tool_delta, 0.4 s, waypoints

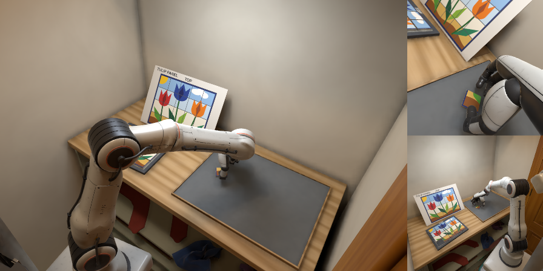R 102 822 807, -10 99 1, 6 -1 100, 31, tips 23 31 157, 23 103 159, 9 62 105, -14 57 94, -30 56 84. Base. Camera 858, 2 62 78, 100 -4 0

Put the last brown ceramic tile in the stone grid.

R502501526500501496499t500500500i500500500m500500500r500500499l500500500
